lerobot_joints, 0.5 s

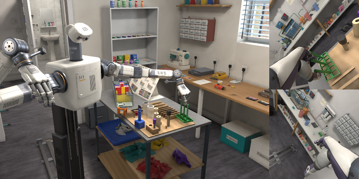R joints 132 96 -75 123 -79 107 -151, 320 -420 525, 0 0 -100, 100 0 0, 96, tips 15 -12 123, 21 106 124, 4 106 125, -13 107 122, -28 104 102. L joints -6 72 13 59 105 -69 -77, 428 687 162, 6 9 -99, -83 56 0, 34, tips 15 -11 125, 15 -76 125, 7 -44 63, -10 -41 57, -22 -41 51. Torso joints 834. Base. Camera 1133 -932 869, -55 77 -33, 81 58 -1
{"right_j1.pos": 132.4, "right_j2.pos": 96.1, "right_j3.pos": -75.2, "right_j4.pos": 123.4, "right_j5.pos": -79.0, "right_j6.pos": 107.1, "right_j7.pos": -151.2, "right_grip.pos": 100, "right_thumb_x.pos": 15.0, "right_thumb_y.pos": -12.1, "right_thumb_z.pos": 123.1, "right_index_x.pos": 21.1, "right_index_y.pos": 105.7, "right_index_z.pos": 124.2, "right_middle_x.pos": 4.0, "right_middle_y.pos": 106.3, "right_middle_z.pos": 125.3, "right_ring_x.pos": -12.5, "right_ring_y.pos": 106.7, "right_ring_z.pos": 121.6, "right_little_x.pos": -28.1, "right_little_y.pos": 104.4, "right_little_z.pos": 102.2, "left_j1.pos": -5.7, "left_j2.pos": 72.2, "left_j3.pos": 12.9, "left_j4.pos": 59.5, "left_j5.pos": 105.0, "left_j6.pos": -68.6, "left_j7.pos": -76.5, "left_grip.pos": 35, "left_thumb_x.pos": 14.9, "left_thumb_y.pos": -11.3, "left_thumb_z.pos": 124.5, "left_index_x.pos": 15.0, "left_index_y.pos": -76.3, "left_index_z.pos": 125.4, "left_middle_x.pos": 6.7, "left_middle_y.pos": -44.0, "left_middle_z.pos": 63.3, "left_ring_x.pos": -9.6, "left_ring_y.pos": -40.9, "left_ring_z.pos": 56.8, "left_little_x.pos": -21.7, "left_little_y.pos": -41.3, "left_little_z.pos": 51.4, "t1.pos": 833.5, "forward.pos": 0.0, "left.pos": 0.0, "turn_left.pos": 0.0}

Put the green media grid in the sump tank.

{"right_j1.pos": 132.4, "right_j2.pos": 96.1, "right_j3.pos": -75.2, "right_j4.pos": 123.4, "right_j5.pos": -79.0, "right_j6.pos": 107.1, "right_j7.pos": -151.2, "right_grip.pos": 100, "right_thumb_x.pos": 14.9, "right_thumb_y.pos": -12.0, "right_thumb_z.pos": 123.1, "right_index_x.pos": 21.1, "right_index_y.pos": 105.6, "right_index_z.pos": 124.2, "right_middle_x.pos": 3.9, "right_middle_y.pos": 106.3, "right_middle_z.pos": 125.3, "right_ring_x.pos": -12.6, "right_ring_y.pos": 106.7, "right_ring_z.pos": 121.6, "right_little_x.pos": -28.1, "right_little_y.pos": 104.3, "right_little_z.pos": 102.2, "left_j1.pos": -7.0, "left_j2.pos": 73.0, "left_j3.pos": 14.6, "left_j4.pos": 60.3, "left_j5.pos": 105.3, "left_j6.pos": -69.3, "left_j7.pos": -75.6, "left_grip.pos": 20, "left_thumb_x.pos": 15.9, "left_thumb_y.pos": -30.0, "left_thumb_z.pos": 122.5, "left_index_x.pos": 16.9, "left_index_y.pos": -58.6, "left_index_z.pos": 122.2, "left_middle_x.pos": 6.7, "left_middle_y.pos": -44.9, "left_middle_z.pos": 62.3, "left_ring_x.pos": -10.5, "left_ring_y.pos": -42.7, "left_ring_z.pos": 55.7, "left_little_x.pos": -21.4, "left_little_y.pos": -41.3, "left_little_z.pos": 51.1, "t1.pos": 833.5, "forward.pos": 0.0, "left.pos": 0.0, "turn_left.pos": 0.0}
